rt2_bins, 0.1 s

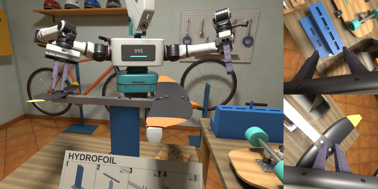R 481 -360 420, 42 -11 -90, 35 -90 28, 20. L 457 392 480, 34 7 -94, 79 -56 25, 72. Base. Camera 1200 -92 588, -96 10 -27, 11 99 1

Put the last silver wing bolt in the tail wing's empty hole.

0 128 128 128 119 141 161 214 128 128 128 128 128 128 113 128 128 128
